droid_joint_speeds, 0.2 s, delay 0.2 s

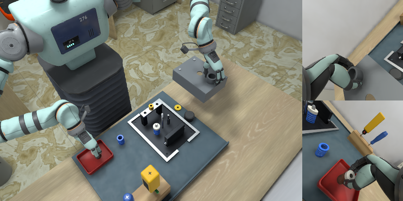R joints 38 63 -58 131 47 -91 105, 404 -203 73, 0 0 -100, 100 0 0, 24, tips 13 20 104, 18 56 105, 3 56 105. L joints 78 79 -73 109 82 -69 76, 544 289 225, -3 1 -100, -100 0 3, 32, tips 12 -17 104, 17 -61 105, 3 -62 105. Torso joints 252. Base. Camera 864 -262 877, -49 37 -79, 66 75 -5

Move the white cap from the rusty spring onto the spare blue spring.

[0.13, 0.05, 0.04, 0.12, 0.22, -0.16, 0.08, 0.91, 0.000, 0.008, -0.002, -0.004, -0.008, -0.002, 0.000, 0.000, 0.000, 0.00, 0.00, 0.00, 0.00, 0.01, 0.00, 0.00, 0.79, 0.000, 0.000, 0.000, 0.000, 0.000, 0.000, 0.000, 0.000, 0.000, -0.002, 0.000, 0.000, 0.00]
